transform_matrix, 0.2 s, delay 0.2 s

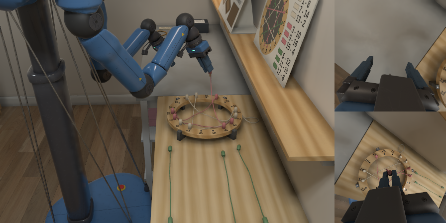R 527 74 992, 44 -10 -89, 51 -79 34, 13. L 388 403 903, 42 20 -89, 37 -93 -3, 94. Base. Camera 215 -1175 1578, 9 84 -53, 99 -12 -2
right matrix: 0.741 0.505 0.441 0.527 0.601 -0.792 -0.103 0.074 0.298 0.342 -0.891 0.992; gripper: 0.013
left matrix: 0.829 0.367 0.421 0.388 0.312 -0.930 0.196 0.403 0.464 -0.031 -0.885 0.903; gripper: 0.094
base: 0.000 0.000 0.000

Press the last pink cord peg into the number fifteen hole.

right matrix: 0.753 0.485 0.446 0.533 0.458 -0.872 0.174 0.128 0.473 0.074 -0.878 0.888; gripper: 0.000
left matrix: 0.829 0.367 0.421 0.388 0.312 -0.930 0.196 0.403 0.464 -0.031 -0.886 0.904
